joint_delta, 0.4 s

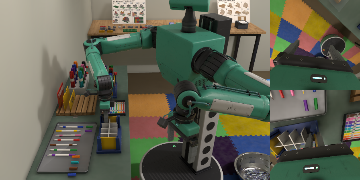R joints 83 19 -96 101 -97 83 -74, 520 0 73, -1 0 -100, -40 -92 0, 16. L joints 131 89 -118 113 96 -101 25, 436 516 250, 0 0 -100, 0 -100 0, 110. Torso joints 587. Base. Camera 880 1067 850, -39 -79 -48, -90 44 0

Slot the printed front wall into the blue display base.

R514503511506516513502501 B500500500
